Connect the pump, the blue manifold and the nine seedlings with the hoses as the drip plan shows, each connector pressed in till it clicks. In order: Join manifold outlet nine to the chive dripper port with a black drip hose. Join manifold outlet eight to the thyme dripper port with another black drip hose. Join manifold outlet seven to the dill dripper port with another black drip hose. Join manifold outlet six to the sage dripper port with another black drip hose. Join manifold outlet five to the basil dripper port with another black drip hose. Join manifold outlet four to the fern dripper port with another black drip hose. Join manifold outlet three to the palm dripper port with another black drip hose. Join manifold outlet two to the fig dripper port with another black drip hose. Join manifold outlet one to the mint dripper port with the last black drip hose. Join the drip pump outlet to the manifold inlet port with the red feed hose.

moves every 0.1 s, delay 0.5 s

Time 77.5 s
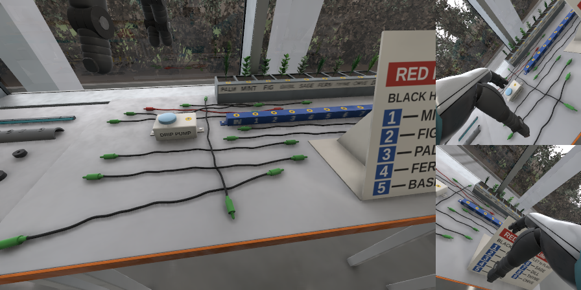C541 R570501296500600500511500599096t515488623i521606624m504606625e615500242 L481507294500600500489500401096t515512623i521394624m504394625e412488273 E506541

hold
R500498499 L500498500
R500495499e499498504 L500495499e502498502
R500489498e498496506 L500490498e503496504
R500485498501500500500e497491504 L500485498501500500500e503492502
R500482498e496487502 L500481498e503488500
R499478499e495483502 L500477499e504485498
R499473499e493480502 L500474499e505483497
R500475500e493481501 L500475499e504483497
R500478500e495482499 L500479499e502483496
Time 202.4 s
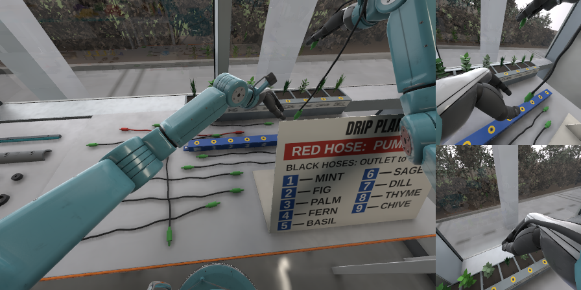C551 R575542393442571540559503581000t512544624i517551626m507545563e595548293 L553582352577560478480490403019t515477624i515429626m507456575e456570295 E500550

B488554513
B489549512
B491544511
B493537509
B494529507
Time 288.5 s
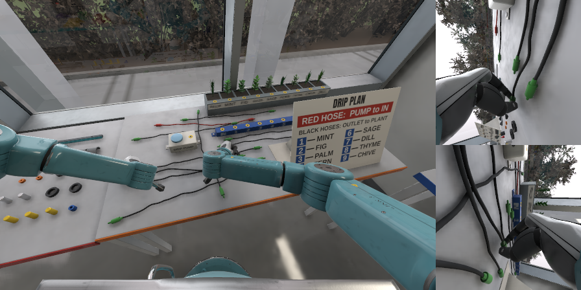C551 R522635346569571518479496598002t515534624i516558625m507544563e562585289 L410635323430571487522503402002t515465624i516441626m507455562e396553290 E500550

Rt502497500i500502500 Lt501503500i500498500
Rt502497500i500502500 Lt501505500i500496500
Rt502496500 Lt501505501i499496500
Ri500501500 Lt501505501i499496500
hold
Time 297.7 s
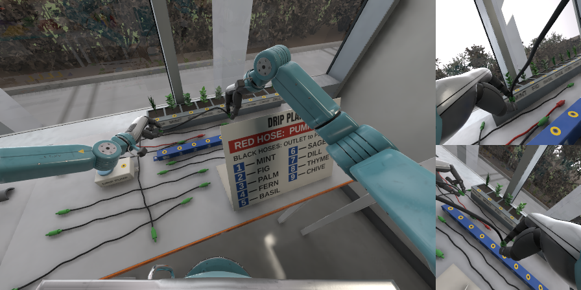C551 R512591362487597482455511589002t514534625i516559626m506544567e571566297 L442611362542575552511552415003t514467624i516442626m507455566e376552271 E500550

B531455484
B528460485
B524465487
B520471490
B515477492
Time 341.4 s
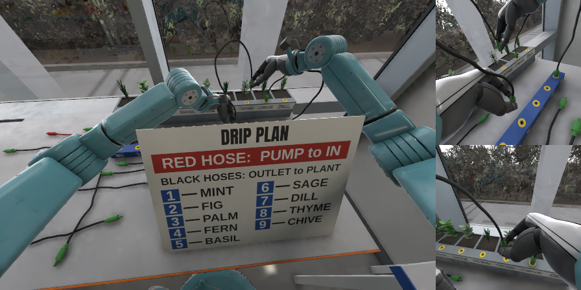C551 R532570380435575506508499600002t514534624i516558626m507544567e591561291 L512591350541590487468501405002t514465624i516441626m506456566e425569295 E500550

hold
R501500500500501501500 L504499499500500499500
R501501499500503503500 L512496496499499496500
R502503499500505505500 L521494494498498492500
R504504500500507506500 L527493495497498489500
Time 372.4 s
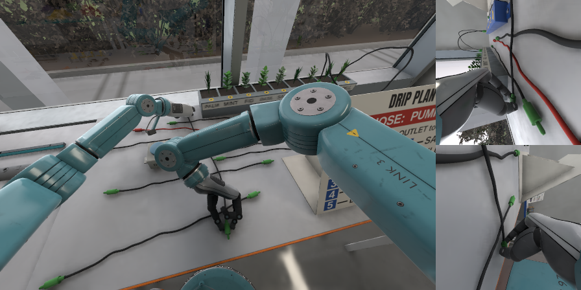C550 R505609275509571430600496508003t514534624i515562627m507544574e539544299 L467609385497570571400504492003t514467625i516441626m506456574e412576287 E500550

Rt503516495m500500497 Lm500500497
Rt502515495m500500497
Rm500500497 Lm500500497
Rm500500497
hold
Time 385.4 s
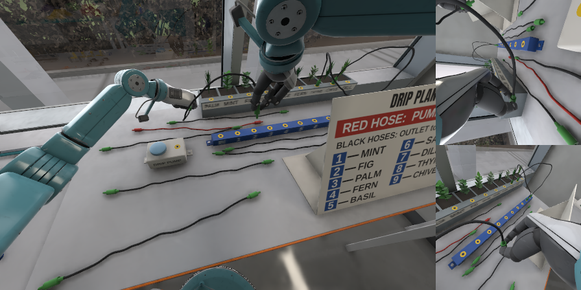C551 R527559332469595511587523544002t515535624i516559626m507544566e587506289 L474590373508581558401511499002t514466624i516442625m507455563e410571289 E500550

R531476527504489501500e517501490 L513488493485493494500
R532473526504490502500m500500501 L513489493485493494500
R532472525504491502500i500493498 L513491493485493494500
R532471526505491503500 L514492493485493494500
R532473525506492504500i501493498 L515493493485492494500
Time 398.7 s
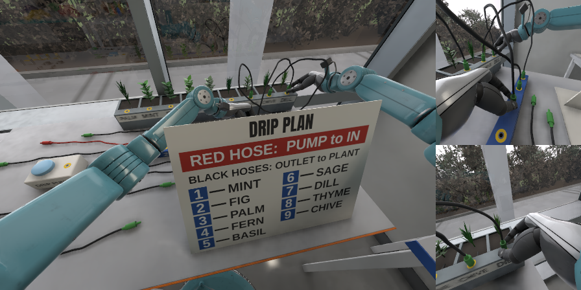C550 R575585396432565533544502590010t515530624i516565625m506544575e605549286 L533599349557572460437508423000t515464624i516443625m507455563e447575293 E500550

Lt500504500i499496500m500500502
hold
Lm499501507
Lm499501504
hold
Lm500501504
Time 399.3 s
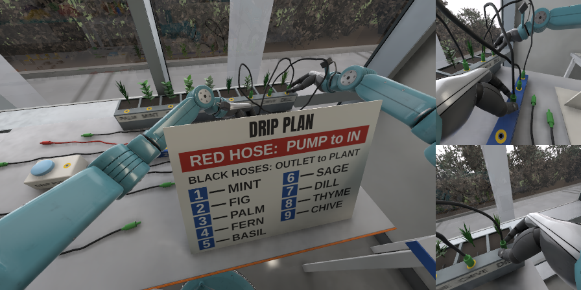C551 R575585396432565533544502590010t515530624i516565625m506544575e605549286 L533599349556573460436507423005t515468625i516439625m507455563e447575293 E500550

hold
hold
R500492501 L500491501m500500502
R500486502t500502500i500498500 L501484501t500497500i500504500m500499502
R499489501t500504500i500496500 L501487500t500494500i501506500
R499497500i500496500 L500496500i501506500
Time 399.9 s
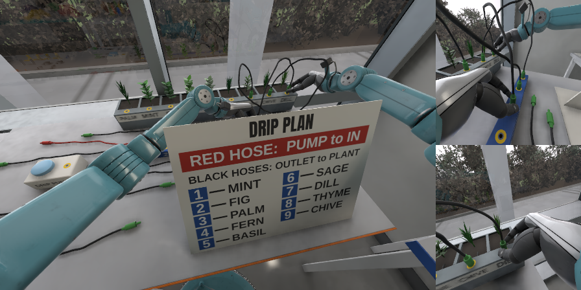C551 R575585396432565533544502590010t515530624i516565625m506544575e605549286 L533599349556573460436507423009t515471625i515436626m506457569e447575293 E500550

R500500500t500503500i500495500 Lt500495500i501505500
Rt500503500i500495500 Lt501495499i501506499
Rt500503500 Lt501486495i502514494m500500498
Rt500503500 Lt501486495i502514494m500500497
Rt500503499i501495498m500500499 Li502512496m500500497
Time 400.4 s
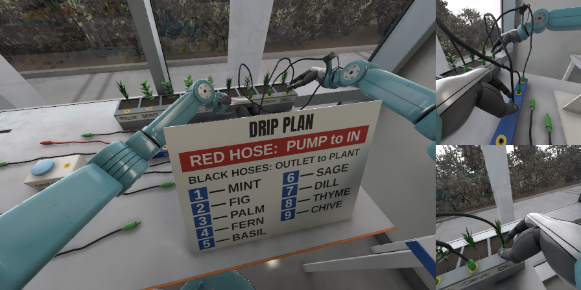C551 R575582396432565533544502590007t515531624i516563625m506544575e605547286 L533594349556573460436507423005t515469625i515439626m506457574e447573294 E500550

Rt501513495i502485494m500500497 Lt500491497i501509497m500500497
Rt503523490i505476489 Lt501490497i502511497m500500497
Rt504528487i506472485m500500497 Lt501491497i502509497m500500497
R500502500t503530486i506471484m500500497 L500502500t500492497i501508497m500500497
R500505500t503529486i506472485m500500497 L500504500t500493498i501507498m500500497
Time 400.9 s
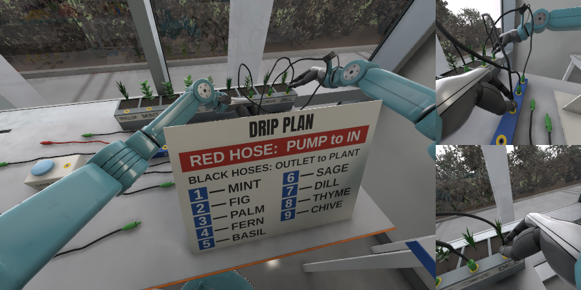C551 R575581396432565533544502590000t515536624i516557625m506544575e605547286 L533594349556573460436507423000t516462624i516445625m506457572e447573294 E500550

R500508500t503527488i505474487m500500497 L499506501t500494498i501505498m500500497
R500511500t503524490i505476489m500500497 L499509501t500493498i501507498
R500511500t502521492i504480491m500500497 Lm500499498
Rt501517494i503483493m500500497 Lt499491498i501509497m500499498
Rt500513496i502488495m500500497 Lt498494499i501506498m500499499
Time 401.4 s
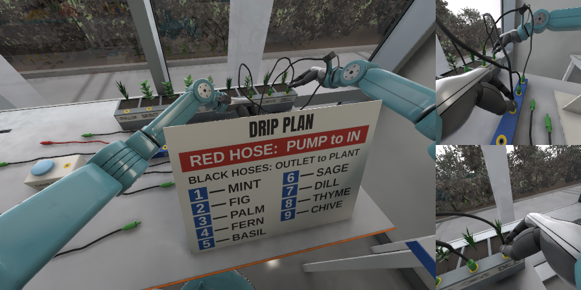C551 R575582396432565533544502590000t516538623i516554624m507544571e605547286 L533594350556573460436507423000t516463624i517445625m506457568e447573294 E500550

Rt500510497i501491497m500500497 Lm500500501
Rt500507498i501493498 Lt498494498i501507498
R501512500t500506499i501495499 L500509500t498495498i501506498
R501514499t499505499i501496499m500500501 L500512500t498496499i501505499m500500501
R500516499t498504499m500500502 L499515500t497497499m500500502
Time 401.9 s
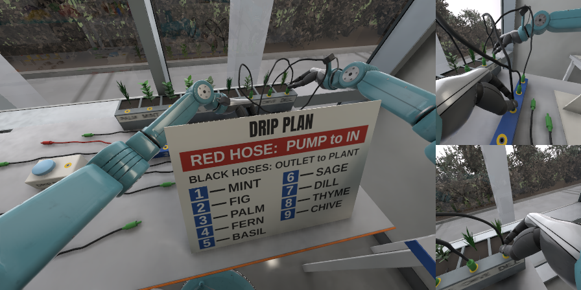C550 R576582397431564534545501589000t516537624i516553625m507544566e605548287 L533595350557572461437508423000t517463624i516445626m506456564e448573295 E500550

R500519499i500497499m500500503 L499517500t497498500i500504499m500501503
R500522499t497503499i500498499m500500504 L499519500m500501503
R500523499m500500504 L499518500i499503499m500500503
R499521500t497503500 L499518500t496498499
Rm500499503 Li500503499m500500502
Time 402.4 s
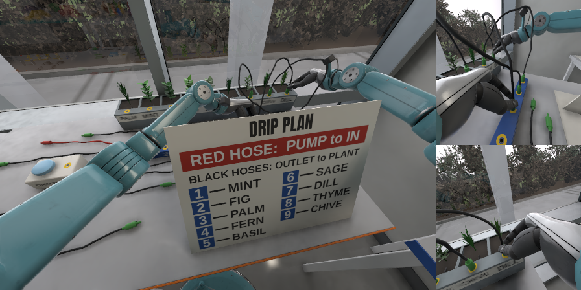C550 R576583397431564534545501589000t518537624i517554626m507544563e605549287 L533595350557572461437508423000t519462624i517444626m507456565e448574295 E500550

Rt497504499i500497499 Lm500500502
R498520500m500500501
Rt496503499i499498500 Li500504499
Lt496495499i500506498m500500499
R498518500i499499500 L499516500i500507498
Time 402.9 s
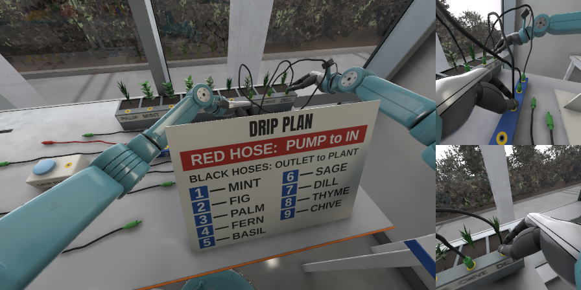C550 R576585397431563535545500589000t519536625i517554625m507544569e605551287 L533597351558572461437509423000t520462624i516444626m506456569e448575295 E500550

R498510500t496500499i499502500m500500501 L500508500t496498500i500503499
R498501501t497496499i499508500m500500503 L501501500t496505500i499495500m500500502
R499499501t497492500i498511500m500500504 L501499500t496509500i499491500m500500504
R500496500t498499500i499505500 L500497501t496502500i499497500e497495503
R504483498500500499500t498496500i499505500e505487498 L496484502501500501500t497505500i499495500
R509470495500500498500t499498500e509480495 L490471504501499502500t499503500i499497500
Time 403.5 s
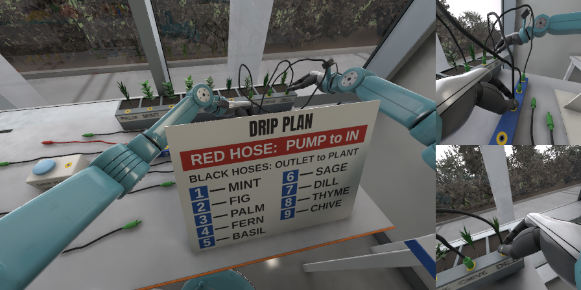C550 R576584397431563535545500589000t519536625i517553626m507544570e605551287 L533597351558572461437509423000t520463624i517444626m506456570e448575295 E500550

R514458493499499496500e509476494 L481462506501498504500t500503500
R517454491498498495500t500499500e508476494 L474461506502497505500i500498500
R518454490497497492500e505475495 L464467505503496508500
R520459489497496490500e502476498 L456476502503495510500
R520467488497495488500 L451487499504494512500
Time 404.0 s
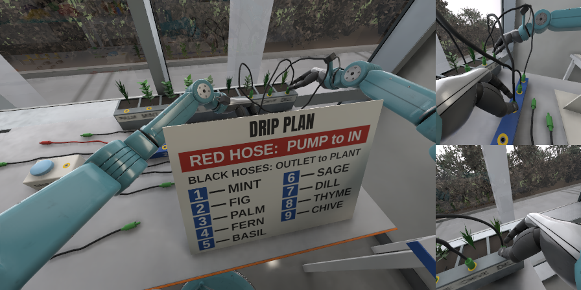C551 R576581395432566533544502590006t515532624i515562625m507544574e606547285 L532593350556573461436507423005t515468624i515439626m507456574e446572295 E500550

R518476489496495487500 L449498497504493513500
R516482490496495486500 L448506496504492514500
R515485491496495486500 L448508496504492514500
R514486491497495486500 L449508496504493514500
R512487492497495485500 L449508496504493515500
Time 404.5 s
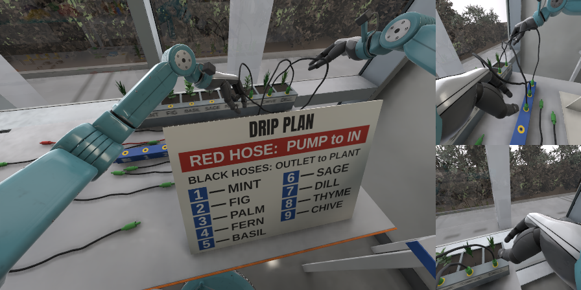C551 R586558390439574528541500591010t515529624i515564625m507544575e610534283 L516576353549581468441503419010t515471624i515436626m507456574e433564298 E500550

R511488493496495484500 L449508496504492515500
R510488494496495484500 L449508496504492515500
R509489494497495484500 L449508496503492516500
R507490494497495483500 L449508496503492516500
R507491495497495483500 L450508496504492516500e475491486
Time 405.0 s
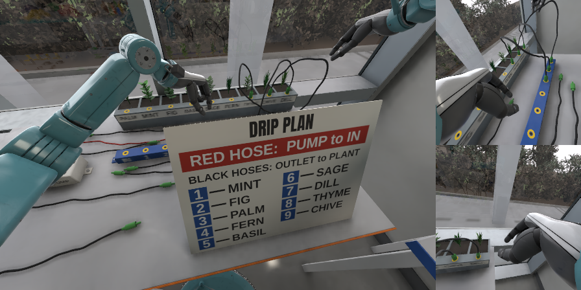C551 R595548384457589518532496595010t515529624i515564625m507544575e609526282 L488578352531593481453498412010t515471624i515436626m507456574e413563294 E500550

R505491496497496483500 L450509497504492516500
R505492496497496482500 L450508498503492516500
R505492496497496482500 L450508498503492516500
R504492496497496483500e495489497 L450509498503492517500
R504491495498496483500 L450509499503492517500
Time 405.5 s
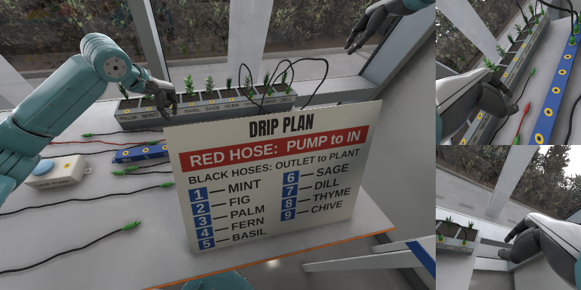C551 R601543380484598509522495597010t515529624i515564625m507544575e605519284 L460582350506599492468494405010t515471624i515436626m507456574e398560287 E500550

R505490494498496482500 L449509500503492516500
R506491494497497482500 L449510501503492516500
R506490495497497483500 L449509503503493516500
R506487493498497484500 L449508504503493515500
R507486492498498484500 L449508506503493515500
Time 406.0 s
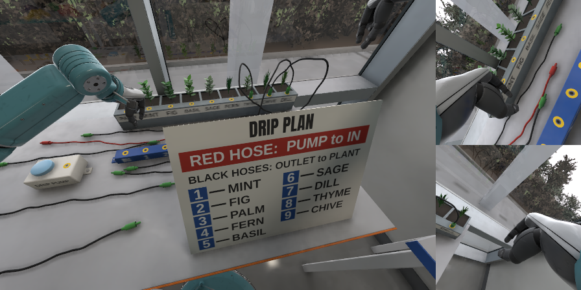C551 R605538378515599504512495599010t515529624i515564625m507544575e602514284 L432587349477597497485494401010t515471624i515436626m507456574e387557279 E500550

R508486492498499484500 L450509507502494514500
R507488493498499484500 L453510508502495513500
R506490493498499486500e500492495 L458512507502495513500
R505496494498499488500 L469517505502496511500e499504499
R503501496498499490500 L479519504502497509500e501505501
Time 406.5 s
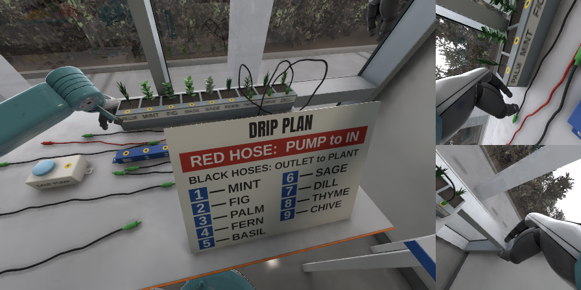C551 R609532375545589501504496600010t515529624i515564625m507544575e601511283 L404591351451587498500497400010t515471624i515436626m507456574e381557272 E500550

R502502498 L489511502e501503501
L497505501500500502500
R500500500500500500500
hold
R500501500
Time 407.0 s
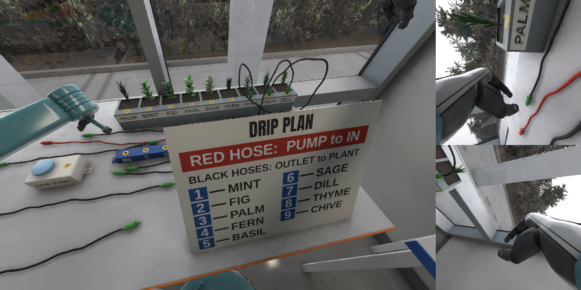C551 R614526371567574500501499600010t515529624i515564625m507544575e602507280 L380596354433574494510502401010t515471624i515436626m507456574e379557269 E500550

hold
L501506499500498500500
L501517499500496500500
L501523499500496500500
L501521500
L501514500
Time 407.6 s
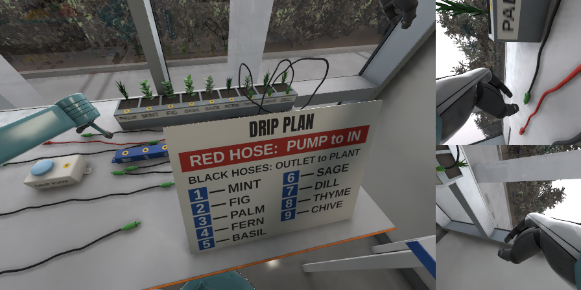C551 R614526370571571500501500600010t515529624i515564625m507544575e602507280 L377599355429570494511503401010t515471624i515436626m507456574e380558269 E500550

L500508500
hold
hold
L499503500t502497500i500504500
Lt502494500i500506500
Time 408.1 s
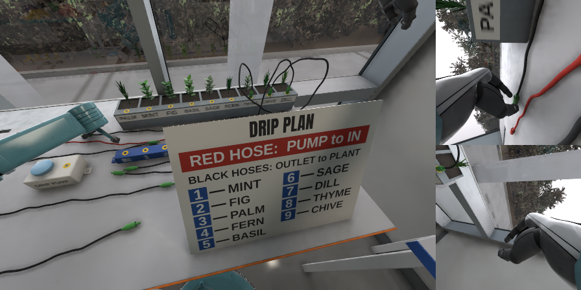C551 R614526370571571499501500600010t515529624i515564625m507544575e603507279 L377607354430570491516503401010t515471624i515436626m507456574e382562270 E500550

hold
Lt502494500i501507500
Lt502495500i501508499
Lt501497500i501509499
Lt502494498i502509497m500500499
Lt502488496i502514495m500500497
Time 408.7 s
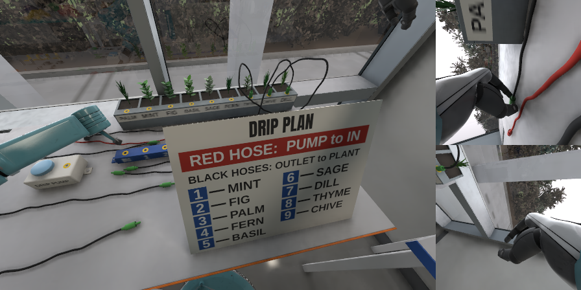C550 R614526370571571500501500600010t515529624i515564625m507544575e602507280 L377608354429570491516504401008t513470624i515437626m507456574e382562271 E500550

Lt503483494i503518492
Lm500500497
Li504519493m500500497
Lm500500497
Li503519493m500500497
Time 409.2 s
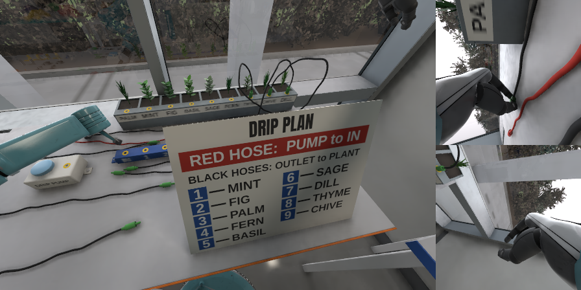C551 R614526370571571500501500600010t515529624i515564625m507544575e602507280 L377608355429570492516504401002t514466625i515441627m507456574e382562271 E500550

L501505499499500499500
R499500501 L501504499i501518493m500500497
R496499500 L502493498
R491499500 L506481498500501499500t503486495i503516494m500500497
R480498500500501500500 L515471498503501499500t502490497i502512496m500500497
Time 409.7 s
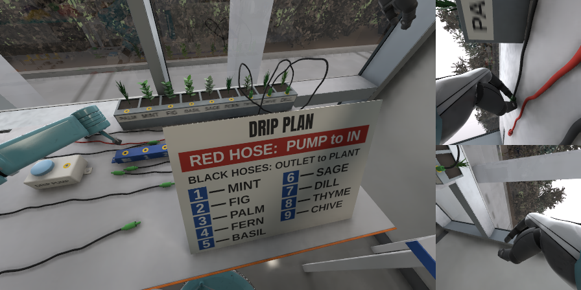C550 R614526370571571500501500600010t515529624i515564625m507544575e602507280 L377608355429570492516505401001t514464624i518442626m507456569e382562271 E500550

R467497501 L525469497505502498500t502494499i502508498
R457499502501501500500 L532472498506502498500m500500499e502493505
R453501502501501500500 L535476500506502498500t501491497i501510497e505495509
R453504502 L537478502505502499500t501491497i500509497e510498513
R453508503500501500500 L537479504503503499500t501492498i501507498m500500501e513499516
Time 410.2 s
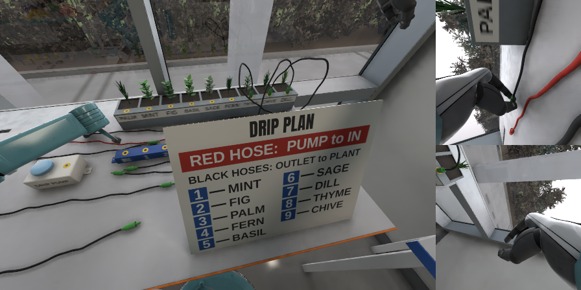C551 R613526370571571499501500600010t515529624i515564625m507544575e602506280 L378605354430571492516504401001t514465624i516442626m507456566e381561270 E500550

R454512504501502500500 L537479508502503499500e516498519
R455515504 L536482509501503500500m500500502e519498521
R459516504500501500500 L533484511501502501500
R464517503500501500500 L527487510500502500500
R478512502 L517492506500502500500
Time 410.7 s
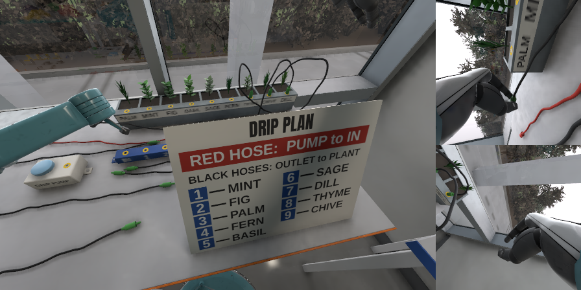C551 R591526371571571499503499600010t515529624i515564625m507544575e592504285 L395591354432573502512513402002t514466625i516442626m507456563e383559273 E500550

R491505501
hold
L500500500
hold
hold
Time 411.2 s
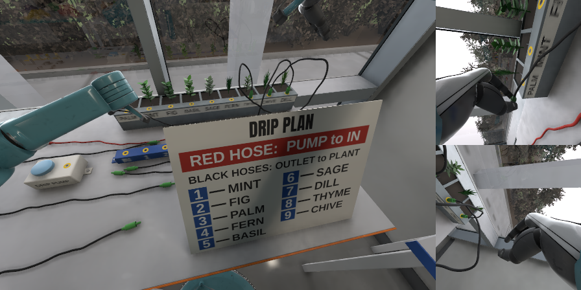C551 R569533373571571498505498600010t515529624i515564625m507544575e577506292 L413582358432573507507516402002t514466625i516442626m507456565e393558283 E500550

B500503501
B499511503
B499520506
B499530510
B498539513
B497547515
B497554517
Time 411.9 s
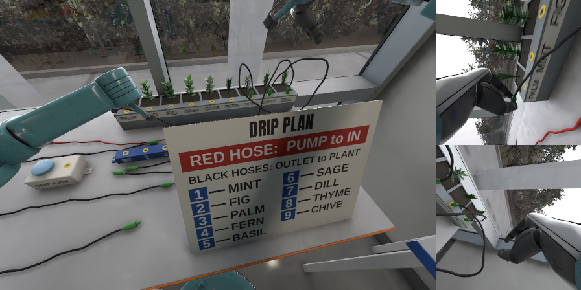C551 R566535373571571498505498600010t515529624i515564625m507544575e575507293 L414581359432573508506516401002t514466625i516442626m507456566e393558284 E500550

B497559519
B496562521
B496564521
B496566521
B496565521
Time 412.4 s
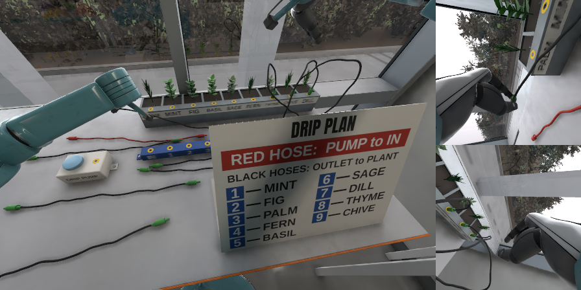C551 R566535373571571498505498600010t515529624i515564625m507544575e575507293 L414581359432573508506516401002t514466625i516442626m507456566e393558284 E500550

B496562521
B497559519
B497554517
B497547515
B498539513
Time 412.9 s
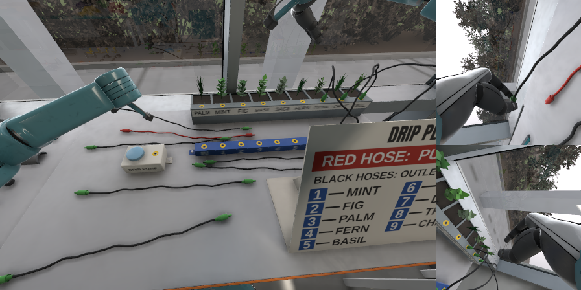C551 R567535373571571498505498600010t515529624i515564625m507544575e575507293 L414581359432573508506516401002t514466625i516442626m507456566e393558284 E500550

B499531511
B499521507
B499511504
hold
hold
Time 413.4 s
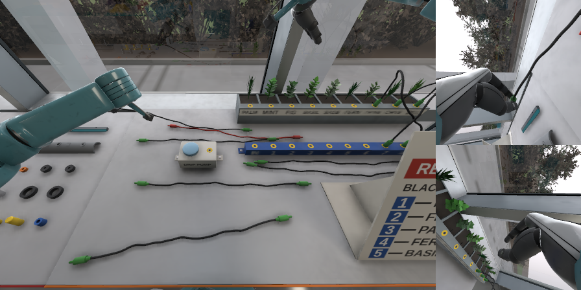C551 R567534373571571498505498600010t515529624i515564625m507544575e576507293 L415581359433573508506516401002t514466625i516442626m507456566e394558284 E500550

hold
hold
hold
hold
hold
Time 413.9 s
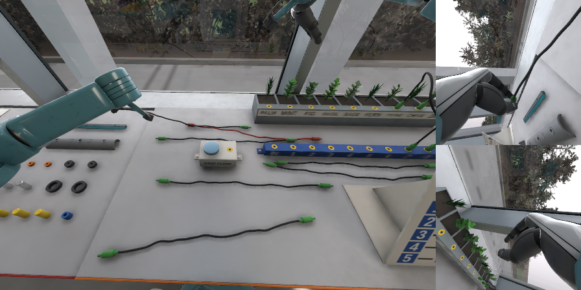C551 R567534373571571498505498600010t515529624i515564625m507544575e576507293 L414581359432573508506516401002t514466625i516442626m507456566e394558284 E500550

hold
R488510500 L508498504500501500500
R475522500500501500500 L515496509499502501500
R467533499 L516497512498502501500
R465539498501501500500 L513499513498502501500
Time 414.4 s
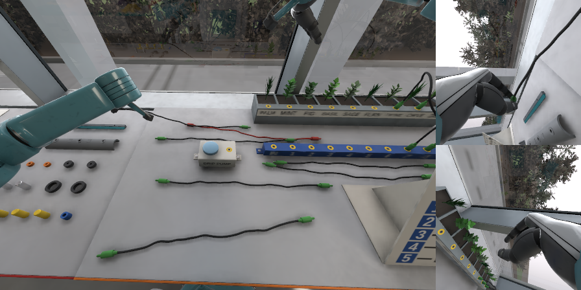C551 R567535373571571498505498600010t515529624i515564625m507544575e575507293 L414581359432573508506516401002t514466625i516442626m507456566e394558284 E500550

R466544496 L509502512498503501500
R469546494e481518508 L504506512497503501500
R471547493500501500500 L499509511497502501500
R473548493 L497510511497502501500
R474549493 L494511511497502501500
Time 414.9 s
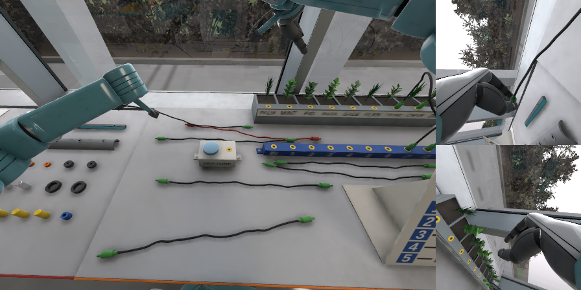C551 R558543373571571497506498600010t515529624i515564625m507544575e570510295 L419580362432573508504515401002t514466625i516442626m507456566e398557288 E500550

R476549492 L493512510497502501500
R479547492 L494511509497502501500
R482543494 L495510508497502501500
R487537496501501500500e488529500 L497507506
R492531497e492530500 L499505504499501500500t502492498i500507498
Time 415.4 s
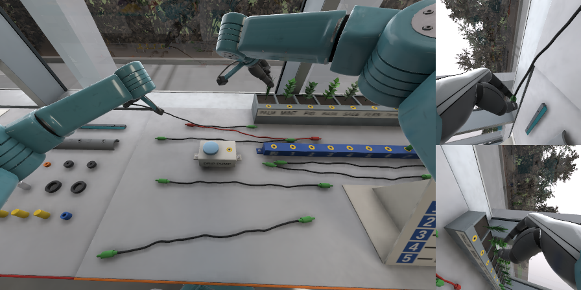C551 R542567370571571497508497600010t515529624i515564625m507544575e560521300 L421583368431572507500509400002t514466625i516442626m507456566e402557290 E500550

R497518498e498519500 L500502502
R500506499
hold
R500500500
hold
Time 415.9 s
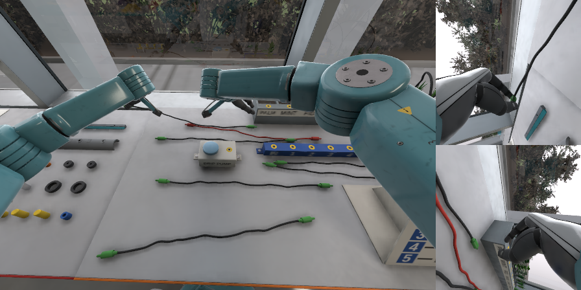C551 R531590367571571497508496600010t515529624i515564625m507544575e551537301 L418588373430571505497504400002t514466625i516442626m507456566e404558291 E500550

hold
hold
R504508498
R506517496
R505524496
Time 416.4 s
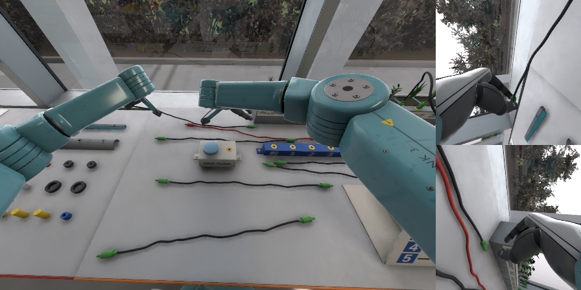C551 R530595366571571497509496600010t515529624i515564625m507544575e551541301 L418588373430571505496504400002t515465625i516441626m507456566e404558291 E500550

R502525498
R500522500500501500500
R500516500e497516497
R500509500e500513498
R501505500e501508499
